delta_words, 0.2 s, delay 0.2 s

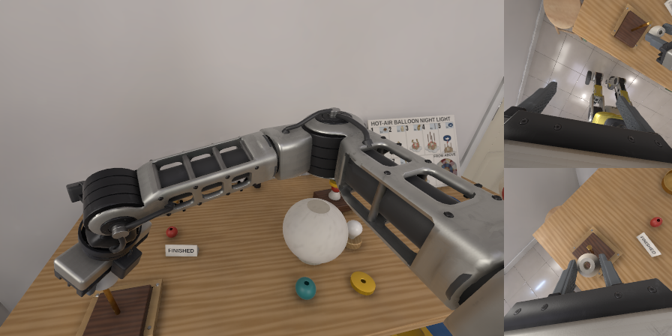R -251 334 241, -46 87 18, 37 1 93, 41. L -340 159 13, 0 100 0, 90 0 44, 110. Base. Camera 517, 0 48 88, 100 0 0

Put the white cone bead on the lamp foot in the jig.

R left 26 down 3 away 17 close 10 B500500500
